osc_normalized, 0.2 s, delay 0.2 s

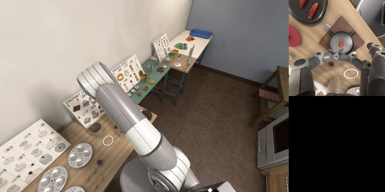R 510 22 92, 6 0 -100, -94 33 -6, 15, tips 0 -23 158, 30 94 176, 0 16 160, -30 97 175. Base. Camera 11 123 976, 61 -30 -74, -44 -90 0

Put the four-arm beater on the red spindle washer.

[-0.005, -0.003, -0.044, 0.000, 0.000, 0.000, 1.00, 0.000, 0.000, 0.000, 0.000, 0.000, 0.000, 0.000, 0.000, 0.000, 0.000, 0.000, 0.000, 0.000, 0.000, 0.000]
